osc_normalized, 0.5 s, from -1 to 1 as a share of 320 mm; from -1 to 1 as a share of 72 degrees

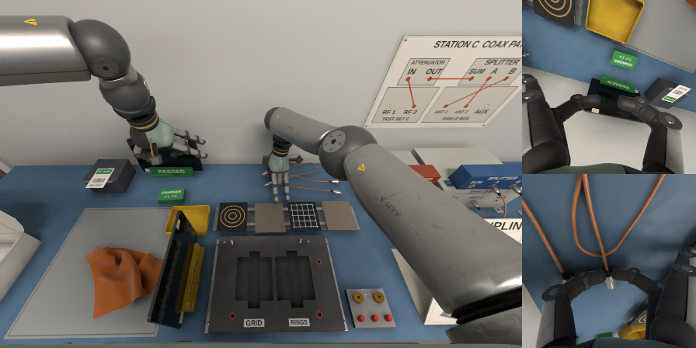R 645 -43 2, -18 14 -97, -95 -30 13, 7, tips 0 -13 129, 23 99 133, 0 11 131, -23 102 130. L 554 264 237, 24 8 -97, -28 96 1, 22, tips 0 21 129, 23 -101 131, 0 -19 130, -23 -102 129. Base. Head 0 49. Camera 134 2 648, 66 0 -75, 0 -100 0

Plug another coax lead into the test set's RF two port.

[0.000, 0.000, 0.000, 0.000, 0.000, 0.000, 1.00, 0.000, 0.061, -0.046, 0.000, -0.035, 0.027, 0.000, -0.088, -0.078, 0.000, -0.035, 0.030, 0.000, 0.000, 0.000, 0.000, 0.000, 0.000, 0.65, 0.000, 0.000, 0.000, 0.000, 0.000, 0.000, 0.000, 0.000, 0.000, 0.000, 0.000, 0.000, 0.000, 0.000, 0.000, 0.000, 0.000]
